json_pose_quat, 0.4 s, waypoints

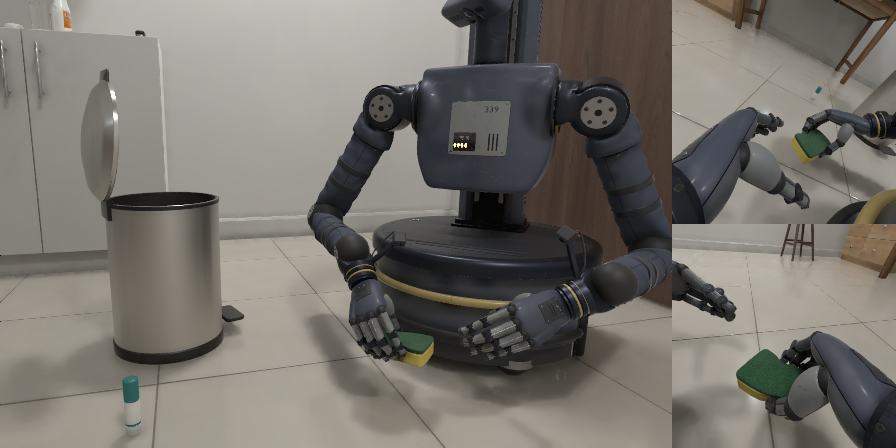R 408 -56 116, -4 55 -84, 97 24 11, 43, tips 15 11 124, 21 72 125, 4 68 126, -13 65 122, -28 65 109. L 378 82 176, -19 -84 -51, -98 22 1, 96, tips 15 12 123, 21 -106 124, 4 -106 125, -13 -107 122, -28 -104 102. Camera 1218 230 506, -87 -45 -19, -46 89 1
{"right": {"position": [0.408, -0.056, 0.116], "rotation": [0.189, -0.579, -0.763, -0.214], "gripper": 0.043, "thumb": [0.015, 0.011, 0.124], "index": [0.021, 0.072, 0.125], "middle": [0.004, 0.068, 0.126], "ring": [-0.013, 0.065, 0.122], "little": [-0.028, 0.065, 0.109]}, "left": {"position": [0.378, 0.082, 0.176], "rotation": [0.391, 0.546, -0.674, 0.307], "gripper": 0.096, "thumb": [0.015, 0.012, 0.123], "index": [0.021, -0.106, 0.124], "middle": [0.004, -0.106, 0.125], "ring": [-0.013, -0.107, 0.122], "little": [-0.028, -0.104, 0.102]}}

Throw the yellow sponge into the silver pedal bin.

{"right": {"position": [0.426, -0.137, 0.172], "rotation": [0.205, -0.634, -0.714, -0.215], "gripper": 0.027, "thumb": [0.015, 0.019, 0.124], "index": [0.021, 0.068, 0.125], "middle": [0.004, 0.065, 0.125], "ring": [-0.012, 0.064, 0.121], "little": [-0.028, 0.064, 0.109]}}
